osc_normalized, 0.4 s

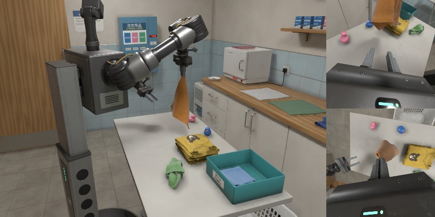R 559 -83 1208, 21 21 -96, 10 -98 -19, 3. L 514 166 994, 19 -85 -50, -98 -21 0, 35. Base. Camera -433 -1229 1533, 56 76 -34, 80 -60 -2

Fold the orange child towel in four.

[-0.102, 0.146, -0.078, -0.116, 0.044, 0.201, 1.00, 0.022, -0.028, 0.003, -0.031, -0.003, -0.015, 0.37, 0.000, 0.000, 0.000]
